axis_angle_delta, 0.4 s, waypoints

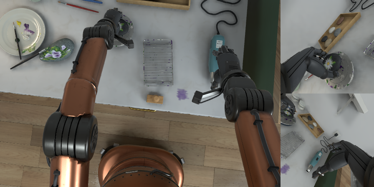R 551 -141 275, 0 0 -100, 100 0 0, 81, tips 13 -10 103, 18 89 104, 3 90 105, -11 90 102. L 708 165 85, 1 -6 -100, -100 0 -1, 58, tips 13 -6 105, 17 -76 106, 3 -76 105, -11 -72 102. Camera 404 52 922, 9 1 -100, 12 -99 0

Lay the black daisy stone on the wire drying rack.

left position: -0.7 -1.1 0.1; gripper: 4.3; thumb: -0.1 -2.3 -0.3; index: 0.0 1.0 0.0; middle: 0.0 0.9 -0.1; ring: 0.0 0.3 0.0
